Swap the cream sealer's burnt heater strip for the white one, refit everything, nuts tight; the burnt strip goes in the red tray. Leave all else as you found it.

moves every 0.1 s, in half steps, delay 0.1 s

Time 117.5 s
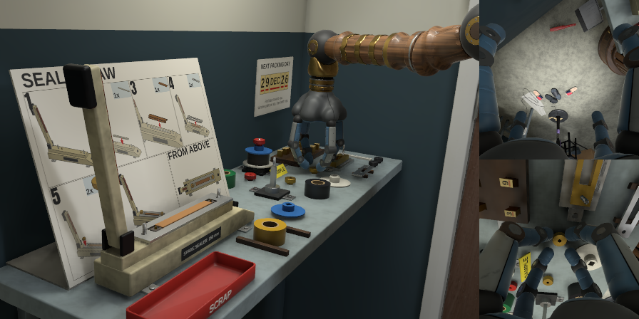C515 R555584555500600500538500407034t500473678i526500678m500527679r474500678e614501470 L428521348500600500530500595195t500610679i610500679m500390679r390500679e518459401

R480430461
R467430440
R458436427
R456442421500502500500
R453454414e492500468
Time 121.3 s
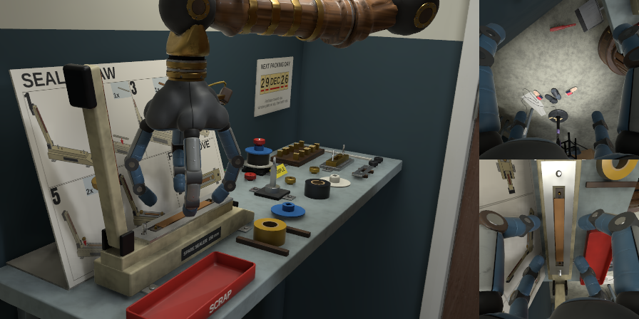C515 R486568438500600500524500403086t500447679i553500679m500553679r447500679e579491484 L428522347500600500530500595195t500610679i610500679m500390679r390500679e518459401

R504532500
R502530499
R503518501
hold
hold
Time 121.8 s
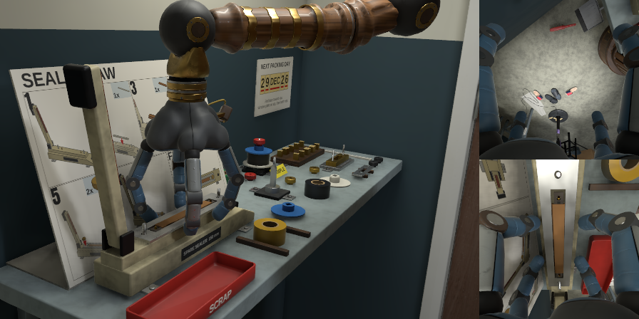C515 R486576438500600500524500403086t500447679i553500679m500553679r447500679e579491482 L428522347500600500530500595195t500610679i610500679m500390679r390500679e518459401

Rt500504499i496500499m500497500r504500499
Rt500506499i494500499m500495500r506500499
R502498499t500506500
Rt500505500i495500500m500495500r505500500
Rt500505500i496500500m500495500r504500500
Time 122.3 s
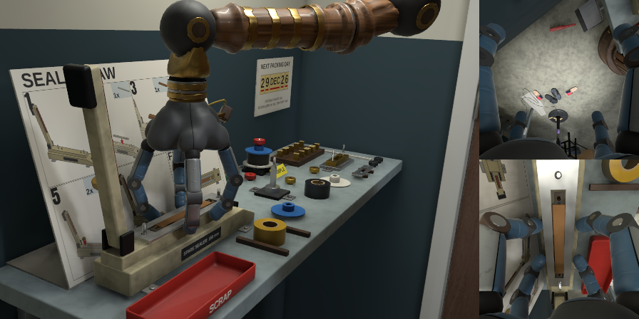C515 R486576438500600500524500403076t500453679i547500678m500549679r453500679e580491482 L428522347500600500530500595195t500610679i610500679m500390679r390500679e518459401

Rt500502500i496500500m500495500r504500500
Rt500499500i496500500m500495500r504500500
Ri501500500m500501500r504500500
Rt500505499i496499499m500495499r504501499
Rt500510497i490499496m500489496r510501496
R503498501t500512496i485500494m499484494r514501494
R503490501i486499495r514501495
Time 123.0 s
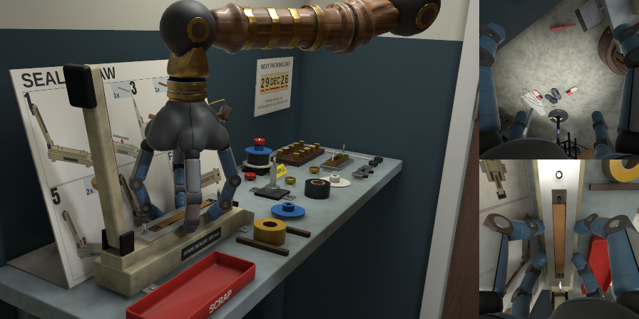C515 R486576438500600500524500403066t500457678i543501678m501543678r458499678e580491482 L428522347500600500530500595195t500610679i610500679m500390679r390500679e518459401

R503480501
R502468499i488496496m497488496r511502496
R502462499r511503496
R503472501m496488496
hold
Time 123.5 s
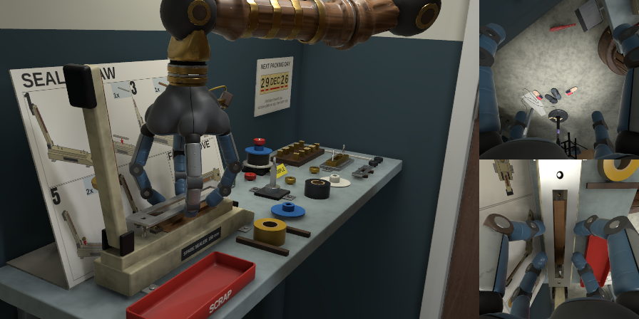C515 R486569438500600500524500403064t500458678i542502677m502542678r460498677e580491483 L428521347500600500530500595195t500610679i610500679m500390679r390500679e518459401

hold
Ri488495496m496488496r511505496
R504494500500498500500
R508482507
R513470520500498500500
R527472545500496500500i488494496m495488496r510505496
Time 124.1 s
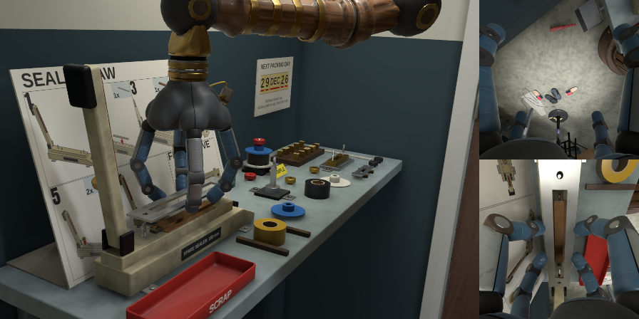C515 R486567439500600500525500403064t500458678i542502677m502542678r460498677e581491484 L428522347500600500530500595195t500610679i610500679m500390679r390500679e518459401

R540482565500496500500
R548492577500496500500e576530468
R551496585i488493496r511506496e581534426
R555498583502498499500e570528407
R555500583504496498500e554518410
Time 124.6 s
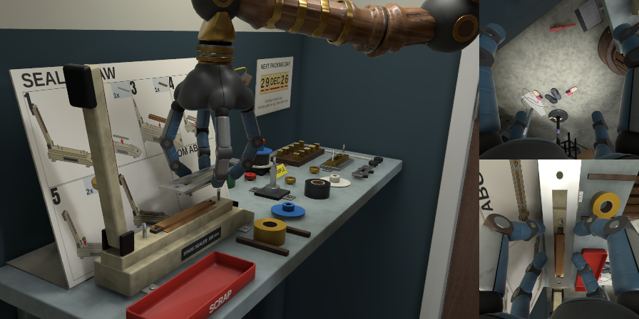C515 R496563457499600499528499404064t500458678i542502677m502542678r460498677e600498476 L428521348500600500530500595195t500610679i610500679m500390679r390500679e518459401

R555502585
R555502589504496498500i488493496m494488496r511507496
R554500592504496498500
R554500592504496498500
R556500591504496498500
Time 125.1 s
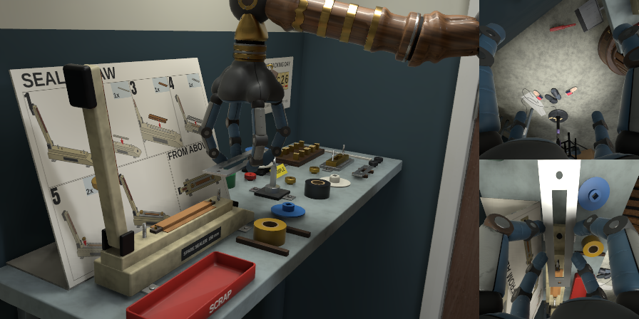C515 R510563481499600499532499405064t500458678i542502678m502542678r460499677e612501453 L428522347500600500530500595195t500610679i610500679m500390679r390500679e517458401

R556498591
R555498589504496498500
R553498590i488492496m493488496
R553498588501496497500
R553498590
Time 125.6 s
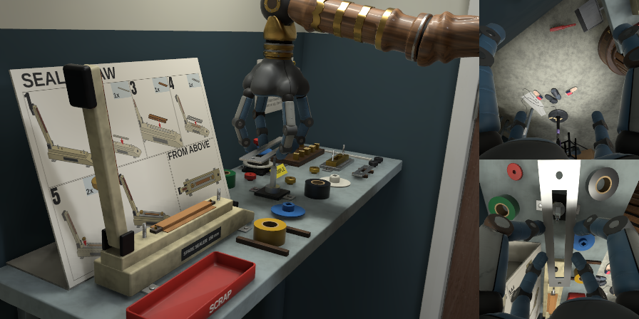C515 R525563506499600500535501406064t500458678i542502678m502542678r460499677e614501450 L428521347500600500530500595195t500610679i610500679m500390679r390500679e518459401

R553498590502498499500
R553498588502496499500
R554500587502496499500
R554504587i488491496m492488496r511508497
R543528573502498499500
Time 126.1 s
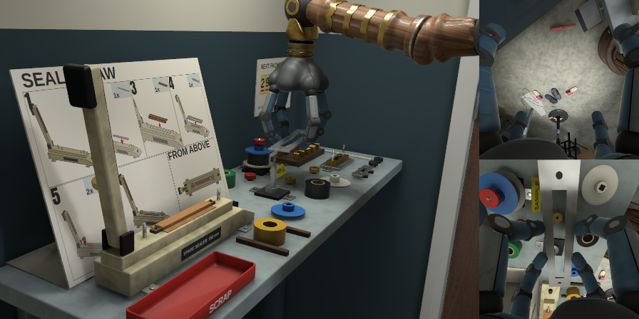C515 R540564531500600501538500408064t500458678i542501678m502542678r460499677e614501457 L428521348500600500530500595195t500610679i610500679m500390679r390500679e518459401

R533560553
R520574530
R508574507
R501558497
R500540496
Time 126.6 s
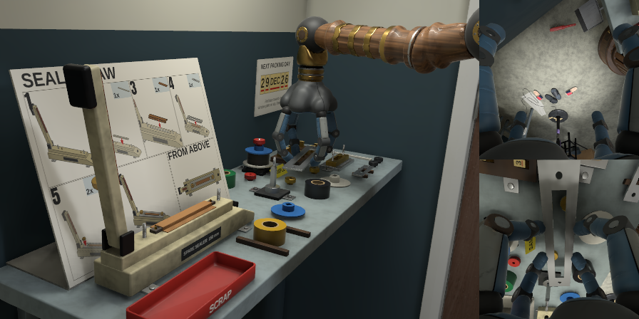C515 R547580544501600500539500408065t500458678i542501678m501542678r459499678e613501464 L428521348500600500530500595195t500610679i610500679m500390679r390500679e517459401

R500524496
R501514497501500502500i489496497m496489496r510504496
R501506497t500504499i495496499m496495499r505503499
Rt500499500i500499500m499500500r499500500
Ri501499500m500501500
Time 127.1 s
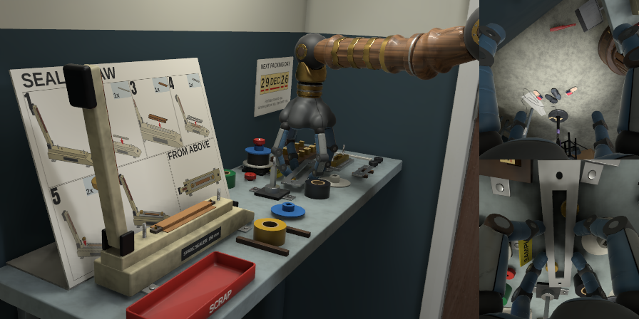C515 R547587544500600501539501408065t500458678i542502678m502542678r460499678e613501464 L428521348500600500530500595195t500610679i610500679m500390679r390500679e518458401

Rt500498500i502499500m500502500r498501500
Rt500498500i502499500m499502500r498501500
Rt500496500i504499500m499504500r496501500
Rt500493500i508499500m498508500r490501500
Ri507499500r492501500
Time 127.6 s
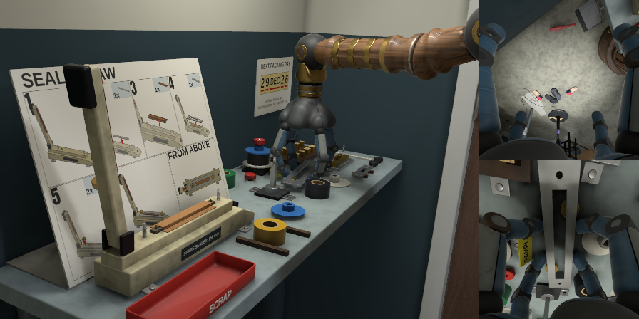C515 R547587544500600501539501408074t500453679i546501678m502547678r455499678e613501464 L428521348500600500530500595195t500610679i610500679m500390679r390500679e517459401

Ri504499500m499504500
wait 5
R501498497
hold
hold
R501484497
R501468497
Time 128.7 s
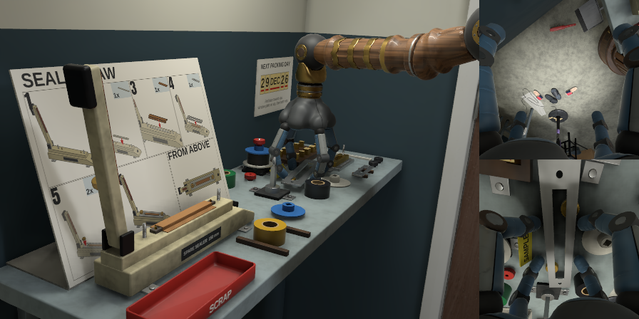C515 R547587544500600501539501408084t500448679i552500678m500552678r448500678e613501464 L428521348500600500530500595195t500610679i610500679m500390679r390500679e518459401

R499450492
R494438481t500502500i498500500m500498500r502500500
R480432461t500508500i493500500m500492500r507500500
R469430440t500511500i489500500m500489500r511500500
R462436429t500511500i489500500m500489500r511500500e494500476
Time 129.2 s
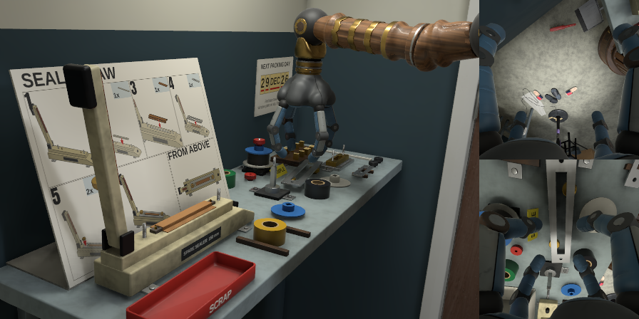C515 R543571538500600501539501408074t500454679i548500678m500547679r452500678e614501460 L428521348500600500530500595195t500610679i610500679m500390679r390500679e518459401

R459444422499502498500t500511500i489500500m500489500r511500500
R456452417497504499500t500511500i489500500m500489500r511500500
R452466412498504501500t500511500i489500500m500488500r511500500
R451482410t500501500i495500500m500495500r505500500
R450492408498504501500t500503499i495500498m500494498r505500498
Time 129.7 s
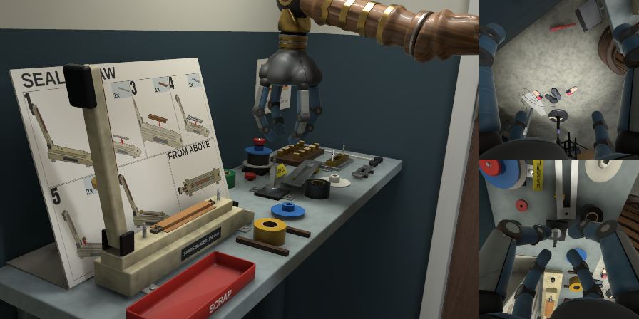C515 R531559516500600502537501407040t500471679i531500679m500530679r469500679e613501452 L428522347500600500530500595195t500610679i610500679m500390679r390500679e518459401

R451498410t500502500i498500500m500498500r502500500
R451500410498502501500t500504501i496500501m500496501r504500501
R451498410498504501500t500503501e490500511
R453498409t500502499i498500499m500497499r502500499e488500516
R454500411498504501500t500501500i498500500m500499500r502500500e485500531
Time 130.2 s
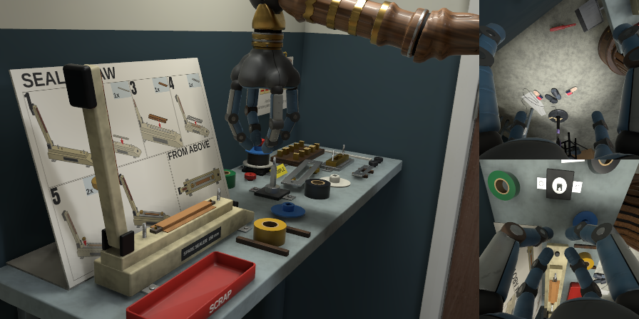C515 R517558491500600501533501406032t500474679i527500679m500526679r473500679e613501451 L428521347500600500530500595195t500610679i610500679m500390679r390500679e518459401

R451500410i499500500r501500500
R452498412498502501500
R452498412499504503500
R453504414
R452512412496502502500
